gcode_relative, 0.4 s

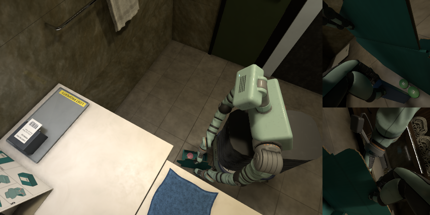R 409 106 252, 35 1 -94, 10 99 5, 0, tips 13 34 104, 17 44 105, 4 44 105. L 375 174 137, -9 -3 -100, -94 32 7, 10, tips 13 -27 104, 17 -49 105, 4 -50 105. Base. Camera 612 487 1757, 6 -49 -87, -100 -9 -2

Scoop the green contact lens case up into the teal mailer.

T2 G91 G1 X5.2 Y-7.1 Z0.5 A0.0 B0.0 C0.0 S0.0
